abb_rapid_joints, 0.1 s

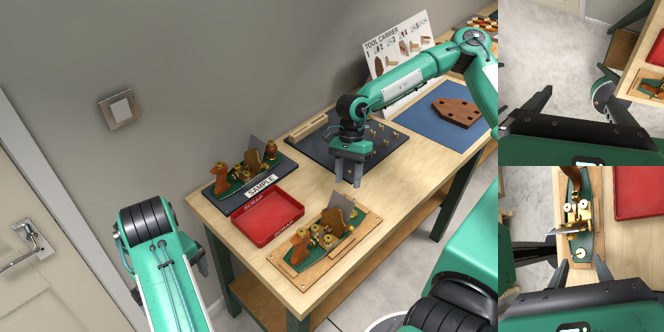R joints 117 32 -108 111 -47 66 -24, 458 -31 129, -26 34 -90, 96 5 -26, 48. L joints 161 73 -138 98 110 -109 20, 463 528 260, 0 0 -100, 0 -100 0, 110. Torso joints 507. Base. Camera 90 627 894, 56 -46 -69, -69 -72 -9
T_ROB_R: MoveAbsJ [116.7,32.2,-108.0,110.5,-47.4,65.9,-24.1], vmax, fine, tool0;
T_ROB_R: g_MoveTo 48.4;
T_ROB_L: MoveAbsJ [161.4,72.9,-138.5,98.0,110.2,-108.6,20.2], vmax, fine, tool0;
T_ROB_L: g_MoveTo 110.0;
Set_torso [506.8];
Set_base [0.0,0.0,0.0];

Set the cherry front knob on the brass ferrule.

T_ROB_R: MoveAbsJ [118.0,35.4,-109.5,108.6,-50.0,71.1,-28.3], vmax, fine, tool0;
T_ROB_R: g_MoveTo 57.7;
T_ROB_L: MoveAbsJ [161.3,73.0,-138.5,98.1,110.0,-108.4,20.2], vmax, fine, tool0;
Set_torso [508.5];
Set_base [-0.1,-0.1,0.0];
